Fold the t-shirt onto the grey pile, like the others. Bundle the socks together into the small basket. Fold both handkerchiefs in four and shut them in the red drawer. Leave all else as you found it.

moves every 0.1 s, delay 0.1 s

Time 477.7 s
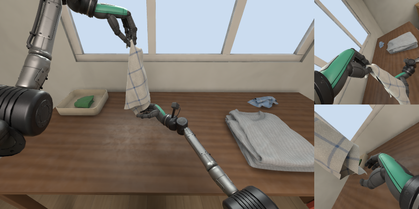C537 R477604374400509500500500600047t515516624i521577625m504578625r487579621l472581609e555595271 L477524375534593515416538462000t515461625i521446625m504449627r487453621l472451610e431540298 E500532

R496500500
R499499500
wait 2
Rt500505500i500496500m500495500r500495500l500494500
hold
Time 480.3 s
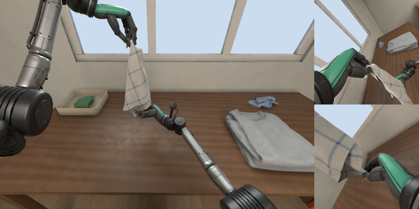C537 R476604374400509500500500600000t515539626i521553626m504550627r487548622l472549609e553595272 L477524375534593515416538462000t515461625i521446626m504449627r487453621l472451610e431540298 E500532

Rt500512496i500493497m500495497
Rt501518493i499491496m500493496
Rt501520493i499490496
hold
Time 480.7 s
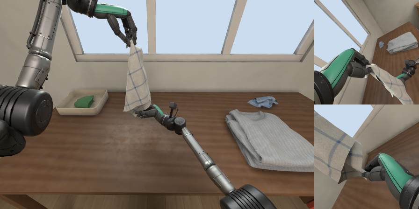C537 R476604374400509500500500600000t515539626i521550626m504548626r487547622l472549609e553595272 L477524375534593515416538462000t515461625i521446625m504449627r487453621l472451610e431540298 E500532

hold
Ri499492497
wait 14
R507496500501500498500 L492503500500499500500
R515492499502500494500 L483507500500498501500
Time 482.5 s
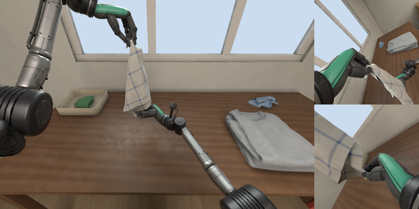C537 R476604374400509500500500600000t515539626i521550626m503547626r487547622l472549609e553595272 L477524375534593515416538462000t515461625i521446625m504449627r487453621l472451610e431540298 E500532

R522487499503501490500e534496502 L474513499499497501500
R527482499504501487500e542492504 L468517499499496501500
R529480499504501486500e541489504 L467519500499496501500
R528480499504501486500 L470520500499496501500
